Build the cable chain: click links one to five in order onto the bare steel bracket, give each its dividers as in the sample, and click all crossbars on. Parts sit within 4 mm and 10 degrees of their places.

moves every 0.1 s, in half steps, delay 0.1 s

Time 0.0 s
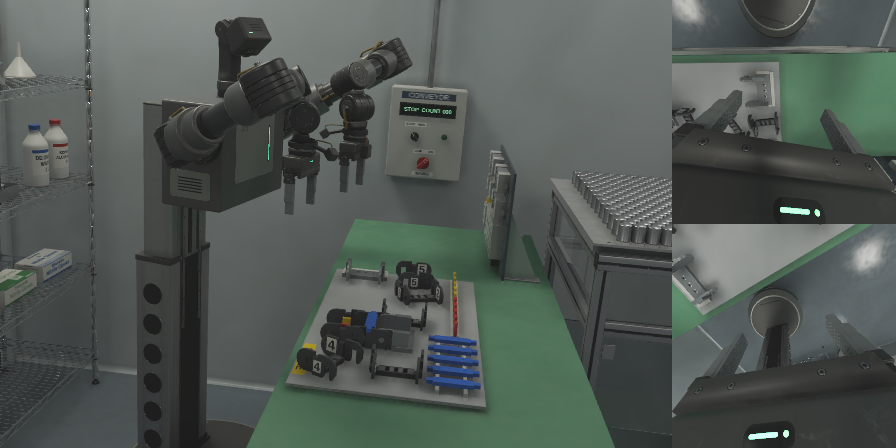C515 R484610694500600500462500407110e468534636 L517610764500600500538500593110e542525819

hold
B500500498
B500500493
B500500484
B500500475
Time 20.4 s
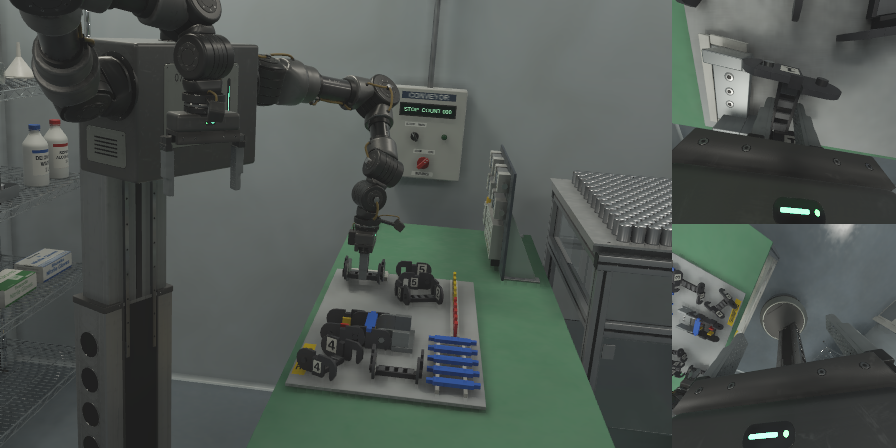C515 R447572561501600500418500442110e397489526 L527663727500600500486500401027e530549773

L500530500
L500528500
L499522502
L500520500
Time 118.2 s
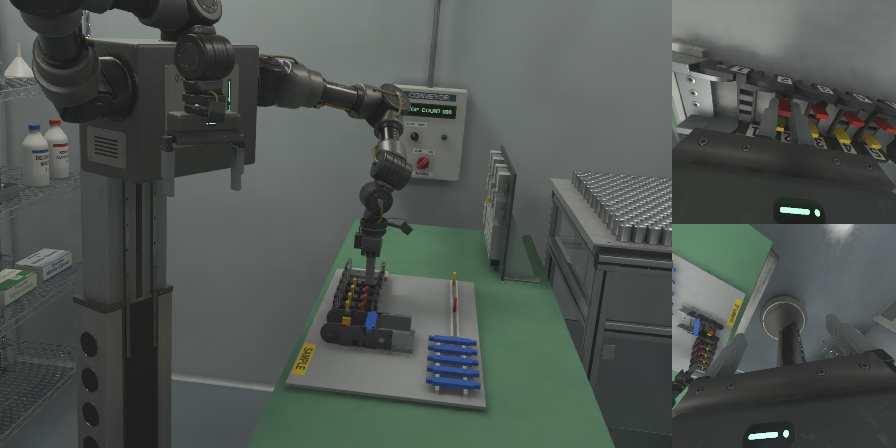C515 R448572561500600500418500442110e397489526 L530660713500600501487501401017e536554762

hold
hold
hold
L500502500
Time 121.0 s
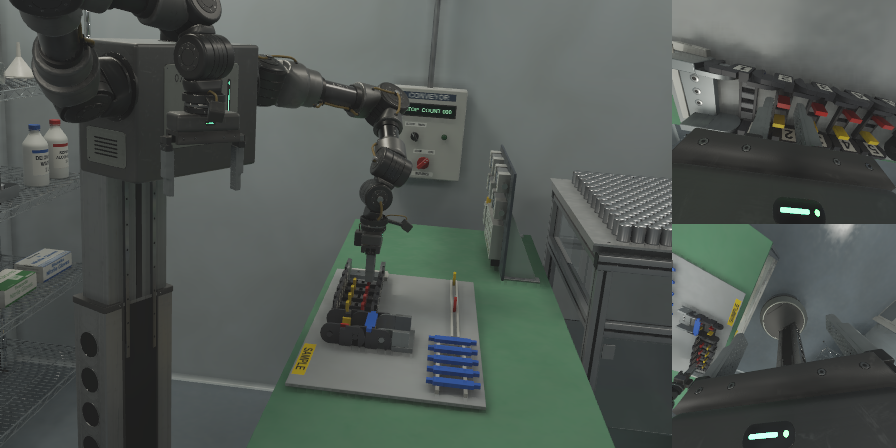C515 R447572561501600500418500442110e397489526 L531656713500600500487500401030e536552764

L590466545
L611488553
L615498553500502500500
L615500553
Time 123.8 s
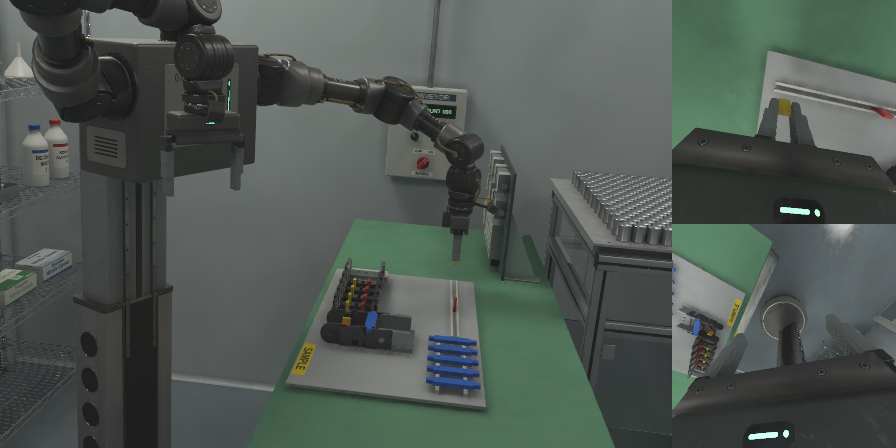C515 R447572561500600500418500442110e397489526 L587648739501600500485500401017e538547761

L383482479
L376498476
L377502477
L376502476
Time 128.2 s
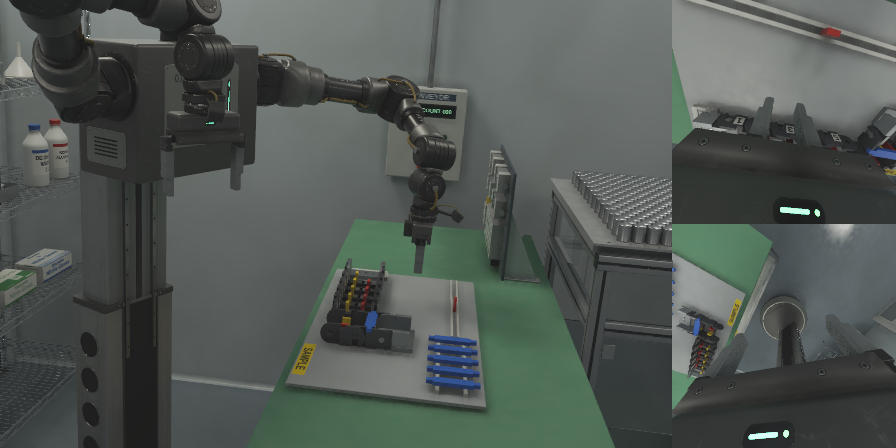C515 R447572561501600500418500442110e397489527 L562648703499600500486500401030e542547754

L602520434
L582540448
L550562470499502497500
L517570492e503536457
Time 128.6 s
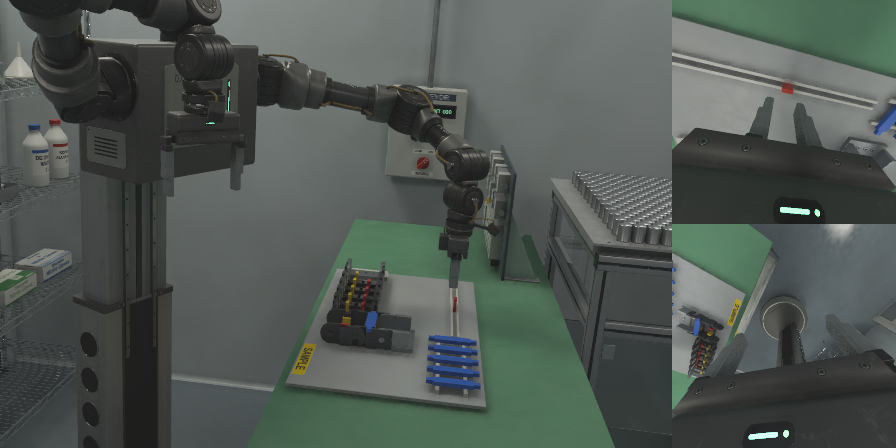C515 R447572561501600500418500442110e397489527 L581653691499600500486500401030e548551734

L501556503e499528478
L498538503
hold
hold
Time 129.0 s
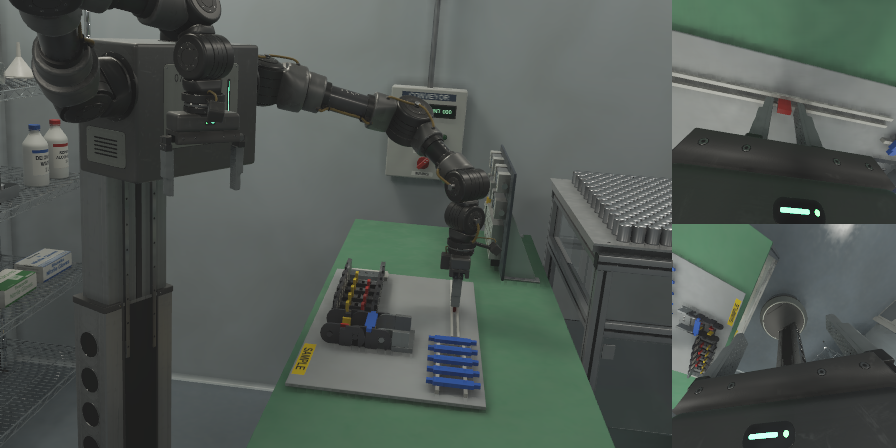C515 R447572561501600500418500442110e397489526 L582663691500600500485500401030e548558727

hold
L500500500
L500500500500500500470
hold
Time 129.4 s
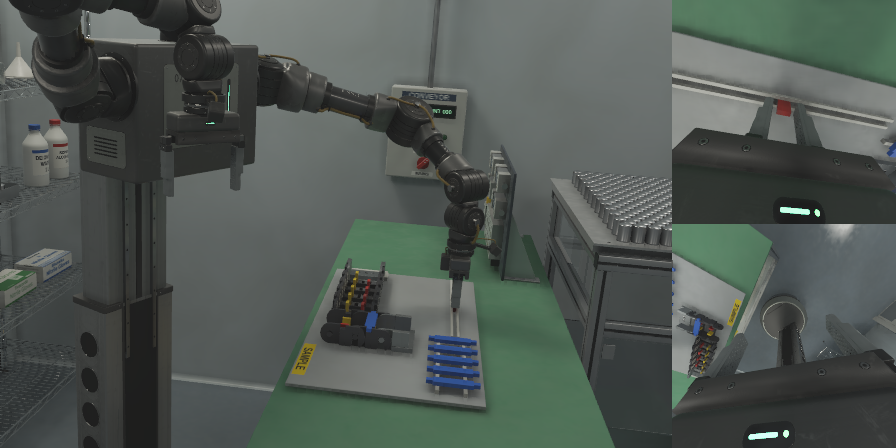C515 R447572561501600500418500442110e397489526 L582664690500600500485500401030e548558727

hold
hold
L500492500
L500472500
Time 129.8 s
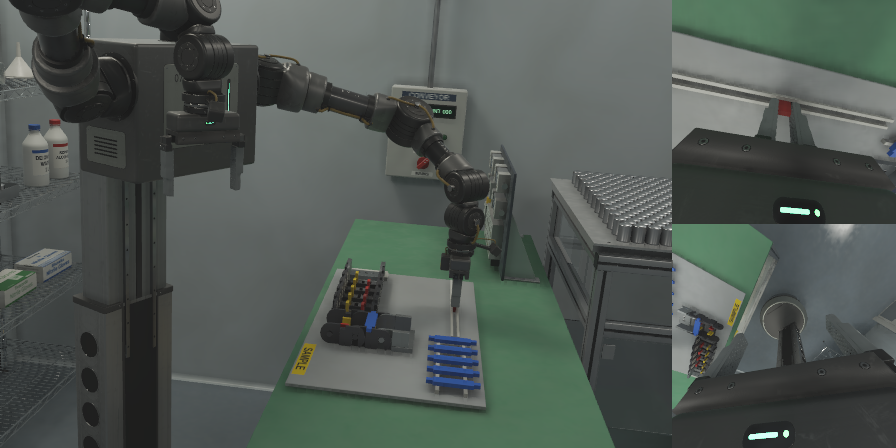C515 R447572561501600500418500442110e397489526 L582664690500600500485500401017e548558727

L500446500
L499420502
L485412512
L451426533
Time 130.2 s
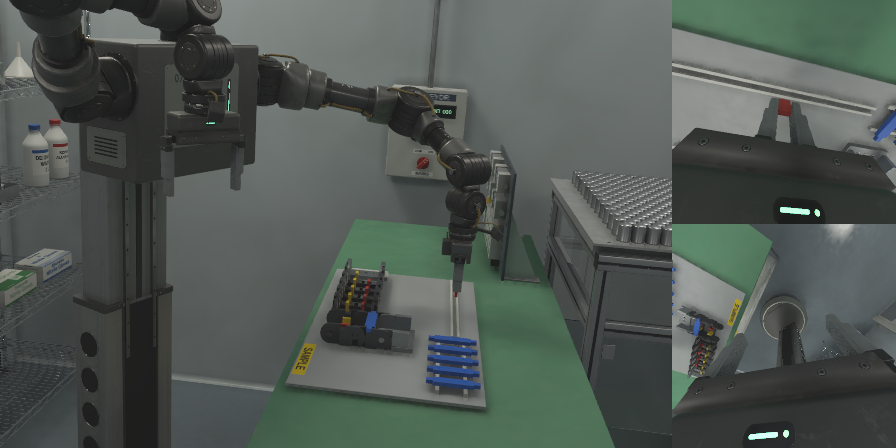C515 R447572561500600500418500442110e397489526 L582651690501600499485500401017e549552731

L419450558
L401476572502498501500
L393492577
L390502578e453492598
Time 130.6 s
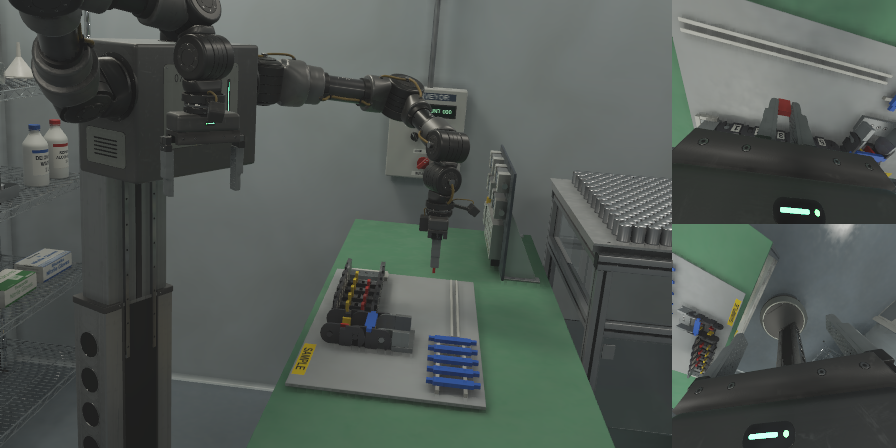C515 R447572561501600500418500442110e397489526 L566642702501600500486500401017e544546749

L390502578e448490595
L392500574e445490588
L392508574
L405530565499498502500
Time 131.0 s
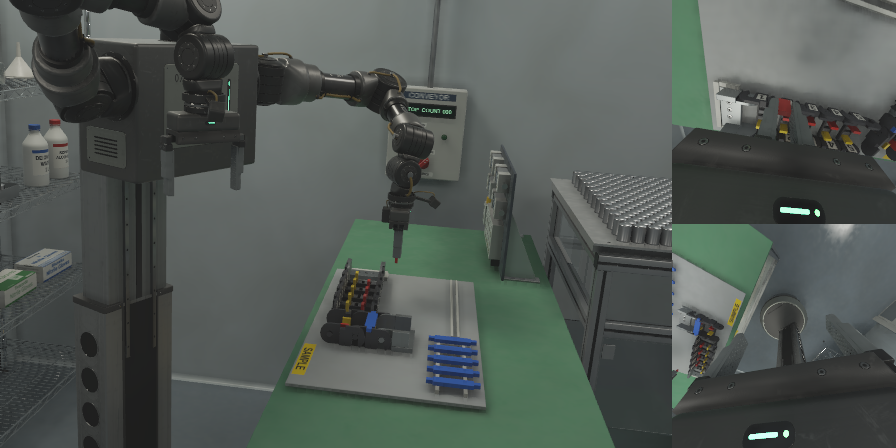C515 R447572561501600500418500442110e397489526 L544642718501600500486500401017e534544768

L425550552
L460566529
L487570509
L501556498
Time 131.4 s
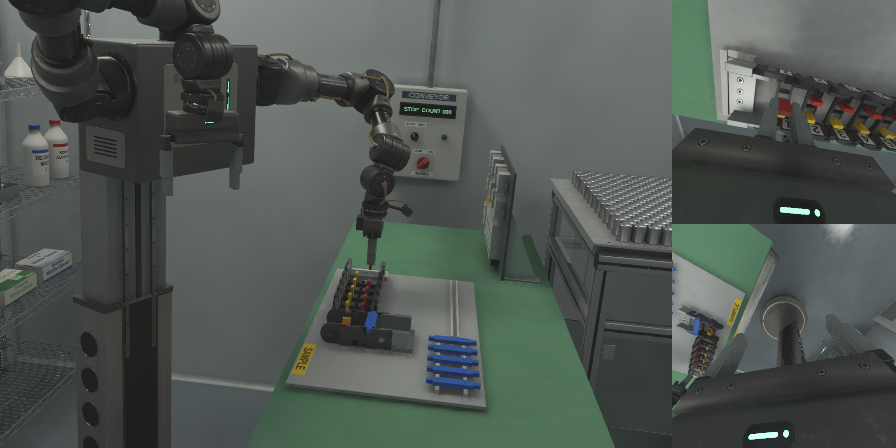C515 R447572561501600500418500442110e397489526 L531653727500600500487500401017e527546776

L501536498
L500516500
hold
hold
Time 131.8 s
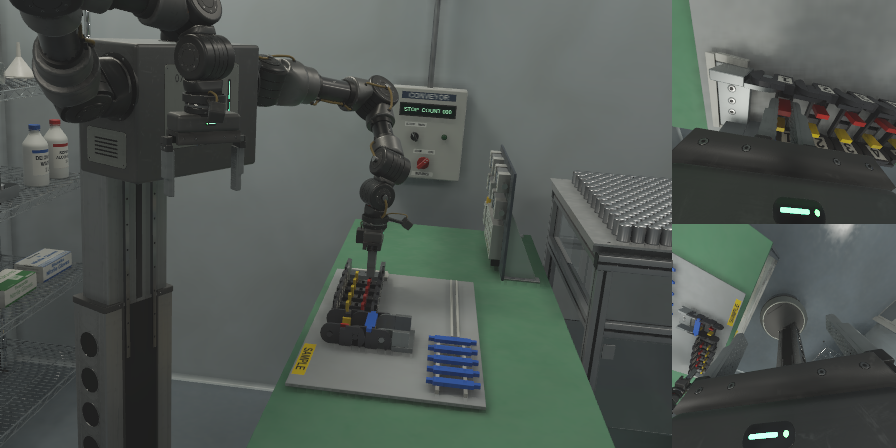C515 R447572561501600500418500442110e397489526 L532660727500600500487500401017e529550774

hold
hold
hold
hold
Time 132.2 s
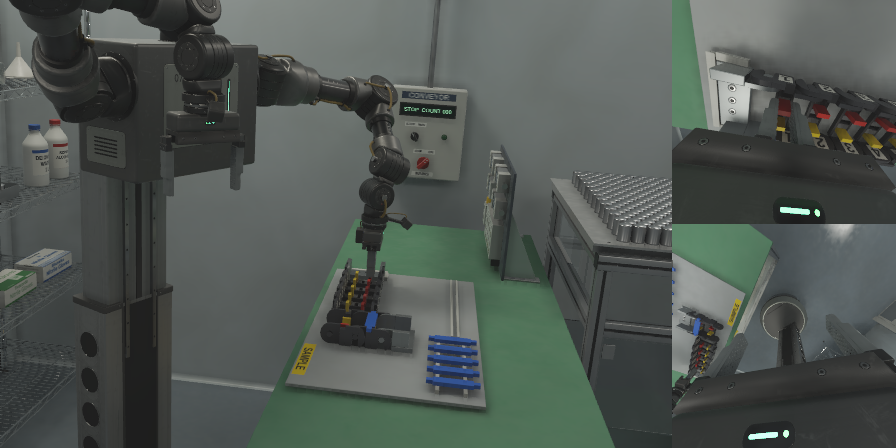C515 R447572561501600500418500442110e397489526 L532660727500600500487500401017e529550774

hold
L500502500
L500506500
L500510500
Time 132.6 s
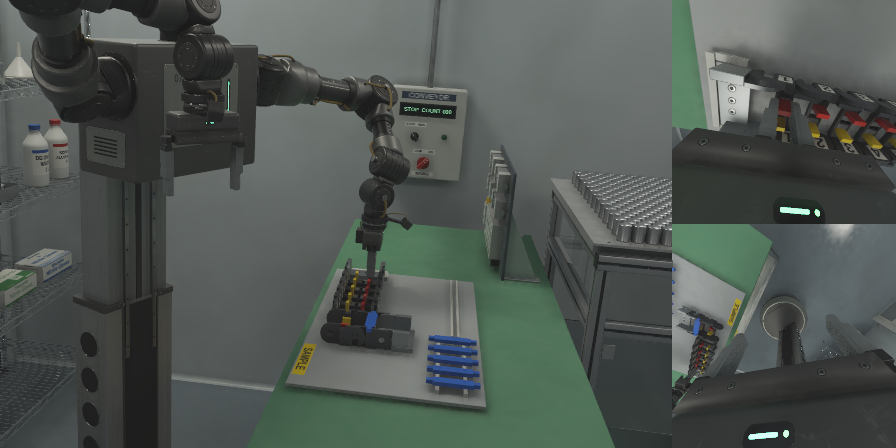C515 R447572561501600500418500442110e397489526 L532660727500600500487500401017e529550774

L500510500
L500510500
L500512500
hold
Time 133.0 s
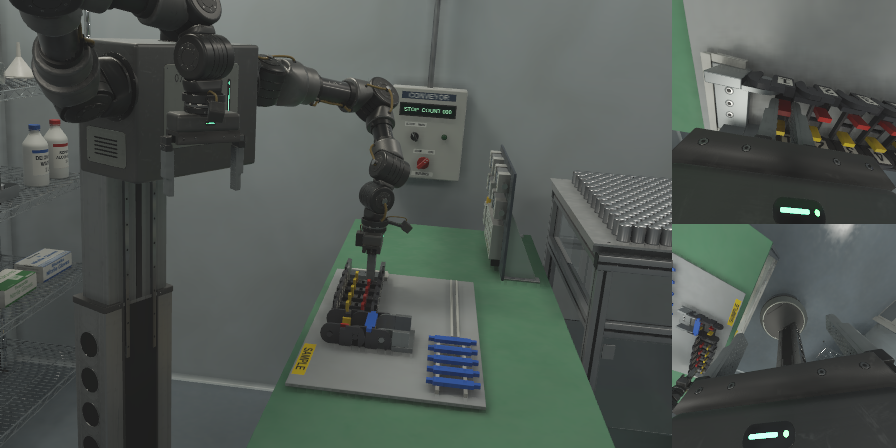C515 R447572561501600500418500442110e397489526 L532662726500600500487500401017e529551773

L500504500
L500500500
hold
hold
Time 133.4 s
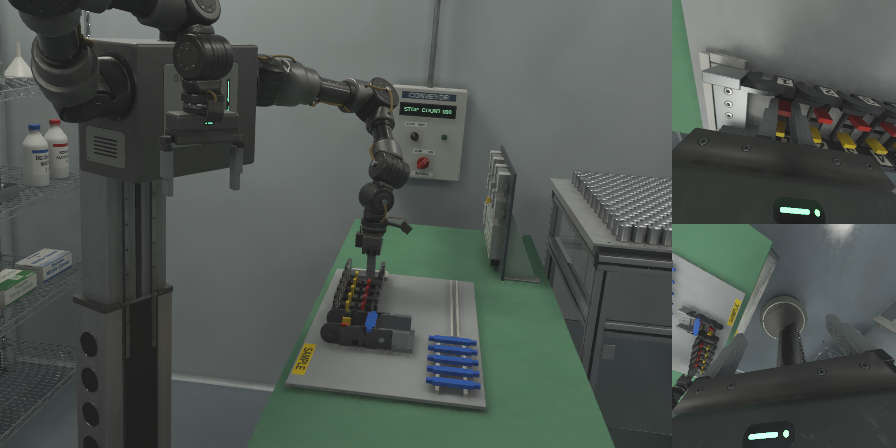C515 R447572561501600500418500442110e397489526 L532663726500600500487500401017e530551772

hold
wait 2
L500500500500500500514
hold
hold
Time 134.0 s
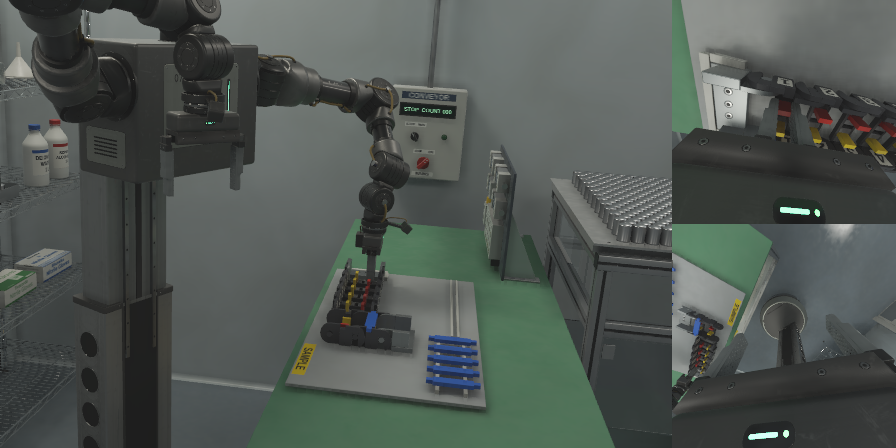C515 R447572561501600500418500442110e397489526 L532663726500600500487500401018e530551772

hold
L500490500
L500470500
L500448500
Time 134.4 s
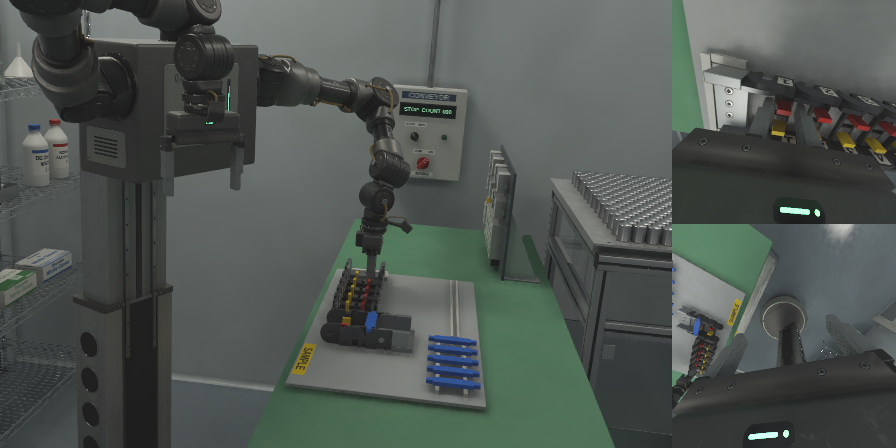C515 R447572561501600500418500442110e397489526 L532662727500600500487500401031e529551773

L500436500
L499434502
L500444500
L500462500
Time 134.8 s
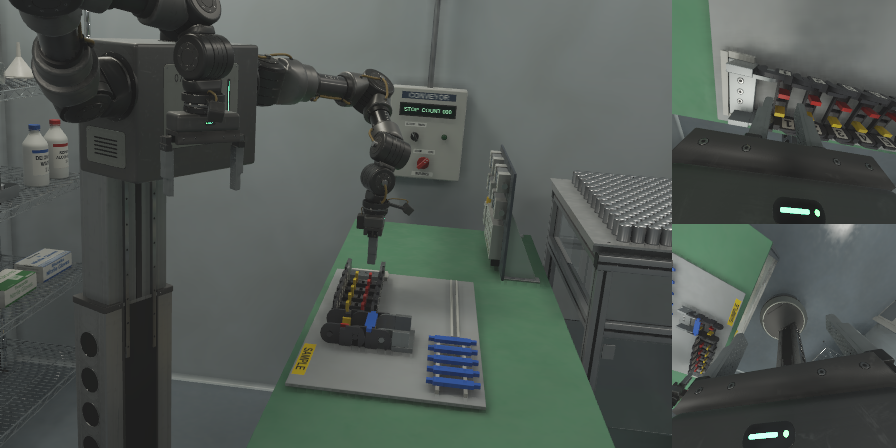C515 R447572561501600500418500442110e397489526 L532649727500600500487500401031e526546777

L500482500
hold
hold
hold
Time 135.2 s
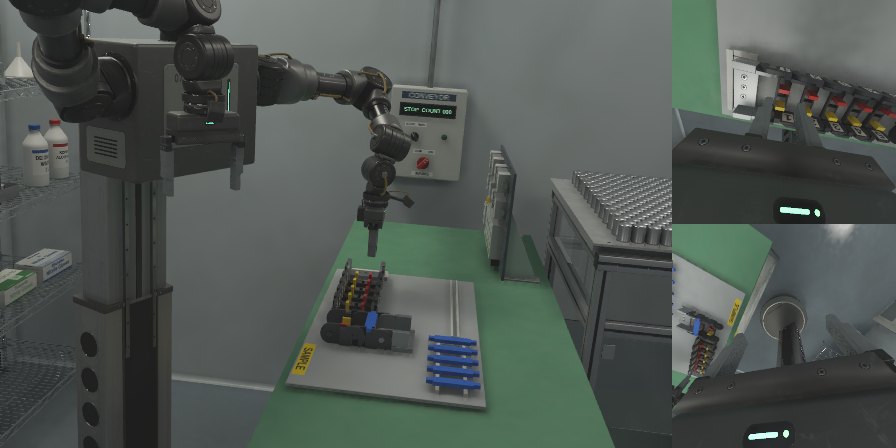C515 R447572561501600500418500442110e397489526 L532645727500600500487500401031e525544779

B500500499
B500500495
B500500489
B500500481
B500500474
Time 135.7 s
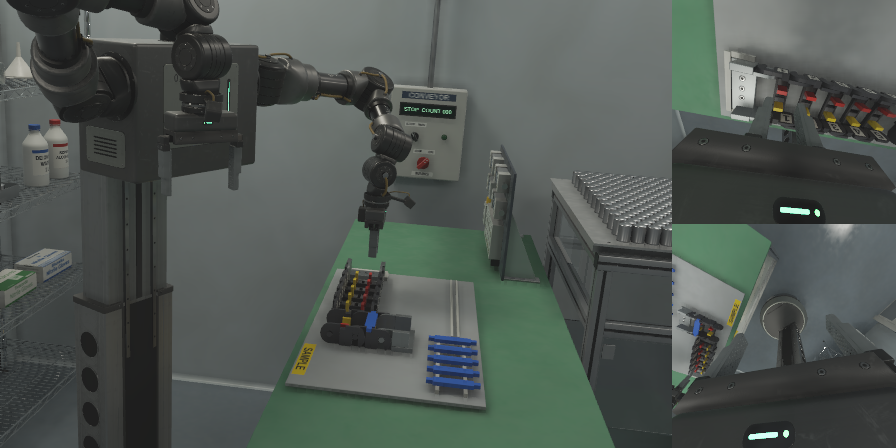C515 R446572560501600500418500443110e395489527 L533646725500600500486500401031e527544777

L499498497 B500500468
R497500498 B500500462
B500500456
L501500498 B500500450
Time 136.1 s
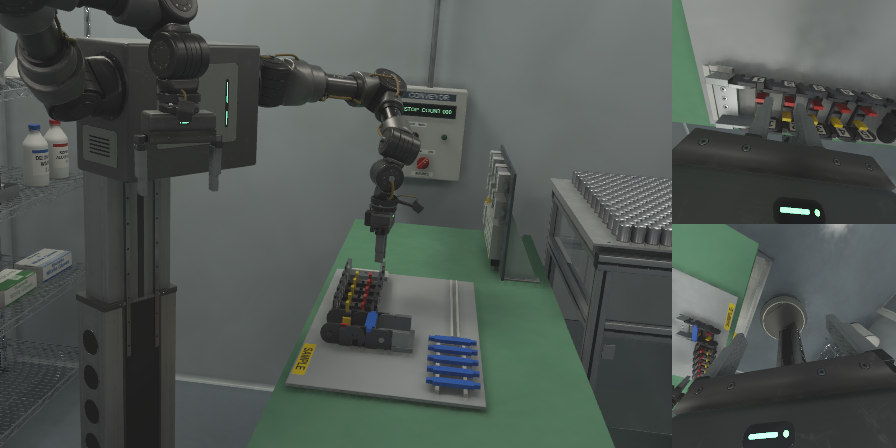C515 R436572557500600500413500450110e383489528 L537645714500600500477500403031e535544766

B500500445
B500500440
R498500499 B500500435
B500500430
